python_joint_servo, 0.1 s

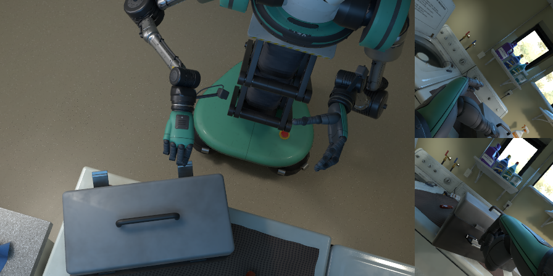R joints 33 55 -21 124 30 -53 37, 571 -211 128, 54 11 -84, 82 17 55, 0, tips 21 44 80, 18 46 124, 6 44 75, -10 40 66, -22 39 60. L joints 28 14 -22 143 -6 -67 114, 492 68 301, 66 -75 6, -75 -66 0, 96, tips 15 12 123, 21 -106 124, 4 -106 125, -13 -107 122, -28 -104 102. Torso joints 253. Camera 973 -149 1432, -35 -1 -94, -26 96 8
right.servo_j([0.567, 0.968, -0.362, 2.165, 0.530, -0.933, 0.638])
right.gripper.move(0.000)
right.move_thumb(0.021, 0.044, 0.080)
right.move_index(0.018, 0.046, 0.124)
right.move_middle(0.006, 0.044, 0.075)
right.move_ring(-0.010, 0.040, 0.066)
right.move_little(-0.022, 0.039, 0.060)
left.servo_j([0.482, 0.249, -0.379, 2.495, -0.105, -1.174, 1.998])
left.gripper.move(0.096)
left.move_thumb(0.015, 0.012, 0.123)
left.move_index(0.021, -0.106, 0.124)
left.move_middle(0.004, -0.106, 0.125)
left.move_ring(-0.013, -0.107, 0.122)
left.move_little(-0.028, -0.104, 0.102)
torso.move(0.253)

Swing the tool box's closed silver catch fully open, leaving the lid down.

right.servo_j([0.533, 0.983, -0.350, 2.173, 0.526, -0.917, 0.646])
right.move_thumb(0.021, 0.045, 0.080)
left.servo_j([0.484, 0.247, -0.382, 2.489, -0.106, -1.173, 1.998])
